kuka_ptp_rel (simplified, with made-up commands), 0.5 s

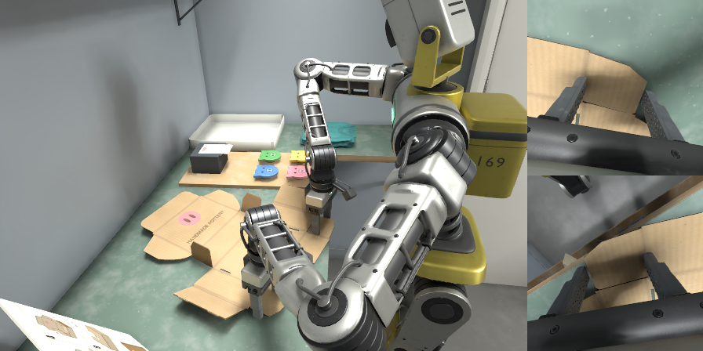R joints 94 11 -122 122 77 -63 125, 264 -33 25, 0 -3 -100, 22 97 -3, 70. L joints 48 66 -70 123 64 -84 43, 333 266 24, 0 3 -100, 22 97 3, 70. Torso joints 473. Base. Camera 142 763 643, 29 -82 -50, -95 -30 -6

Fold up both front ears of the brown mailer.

R: PTP_REL {A1 0.90, A2 5.65, A3 -0.02, A4 5.75, A5 -9.13, A6 6.13, A7 3.80}
R: GRIP(65.8)
L: PTP_REL {A1 -0.65, A2 4.11, A3 2.97, A4 -1.21, A5 11.28, A6 6.78, A7 -6.90}
L: GRIP(65.7)
